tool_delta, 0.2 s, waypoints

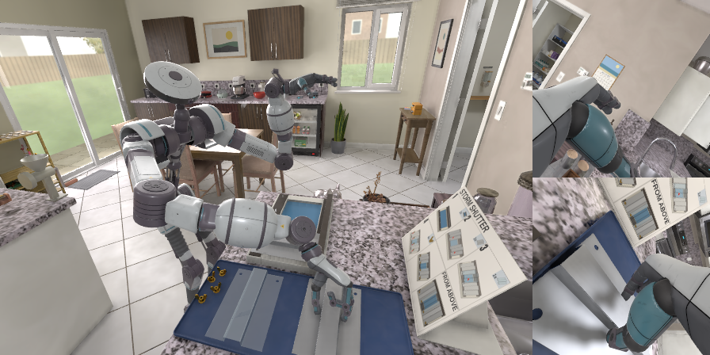R 160 704 520, -16 87 -47, 95 0 -32, 35, tips 22 19 153, 22 96 155, 9 54 93. L 246 168 1245, 56 24 -80, -82 33 -47, 119, tips 21 14 152, 30 -130 154, 6 -130 154. Base. Camera 731, -2 44 90, 100 5 0

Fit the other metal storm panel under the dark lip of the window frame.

R500500500500500500494t500503500i500495500m500500500 B500500500
